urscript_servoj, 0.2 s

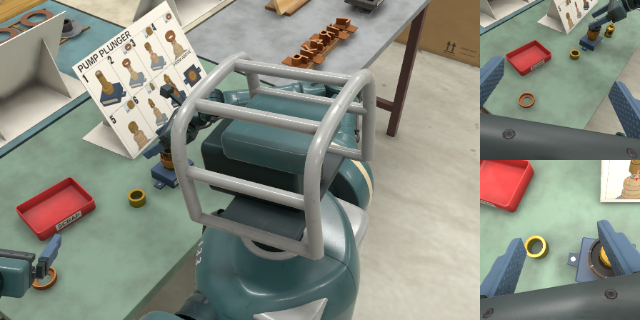R joints 61 73 -65 117 -120 49 32, 527 -286 157, 69 24 -69, 31 -95 -1, 75. L joints 40 53 4 132 -81 79 -8, 388 181 374, 49 -77 -40, -87 -48 -15, 110. Torso joints 415. Base. Camera -194 427 1027, 40 -61 -69, -84 -54 -1
servoj([1.0692, 1.2793, -1.1334, 2.0431, -2.1004, 0.8574, 0.5622]) # right
rq_move(81) # right
servoj([0.6960, 0.9259, 0.0764, 2.2961, -1.4192, 1.3774, -0.1405]) # left
rq_move(0) # left
set_torso([0.415])
set_base([0.000, 0.000, 0.0000])

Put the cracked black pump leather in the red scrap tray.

servoj([1.0664, 1.3662, -1.1122, 2.0382, -2.0439, 0.8809, 0.5510]) # right
servoj([0.6975, 0.9257, 0.0749, 2.2958, -1.4197, 1.3776, -0.1399]) # left
